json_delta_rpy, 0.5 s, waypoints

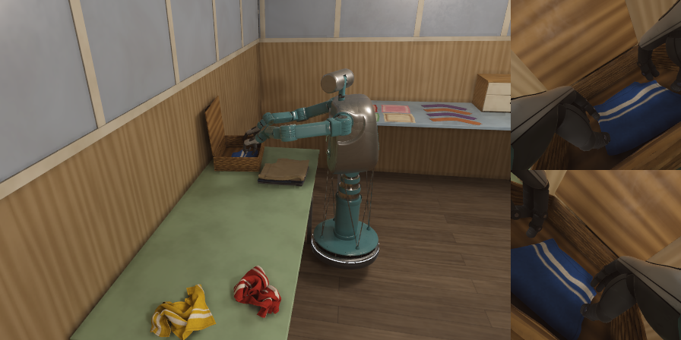R 687 -105 79, 14 1 -99, 99 8 14, 36, tips 16 21 124, 21 72 125, 4 73 126. L 661 52 82, 15 -23 -96, -99 -9 -14, 17, tips 15 -24 124, 15 -69 125, 6 -44 74. Base. Camera 159 2285 1040, 18 -88 -43, -98 -19 -3

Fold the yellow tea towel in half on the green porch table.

{"right": {"position": {"x": 17.5, "y": -11.0, "z": 113.3}, "rotation": {"roll": 2.3, "pitch": 3.4, "yaw": 0.2}, "thumb": {"thumb_x": -0.1, "thumb_y": -0.3, "thumb_z": 0.2}, "index": {"index_x": -0.2, "index_y": 0.3, "index_z": 0.1}, "middle": {"middle_x": -0.1, "middle_y": 0.6, "middle_z": -0.1}}, "left": {"position": {"x": 28.5, "y": 8.1, "z": 113.5}, "rotation": {"roll": 5.2, "pitch": 3.1, "yaw": -0.8}, "thumb": {"thumb_x": 0.0, "thumb_y": 0.6, "thumb_z": 0.0}, "index": {"index_x": 0.1, "index_y": -0.5, "index_z": 0.1}, "middle": {"middle_x": -0.1, "middle_y": 0.4, "middle_z": -0.2}}, "base": {"forward": 0.1, "left": 0.3, "turn_left": 0.0}}
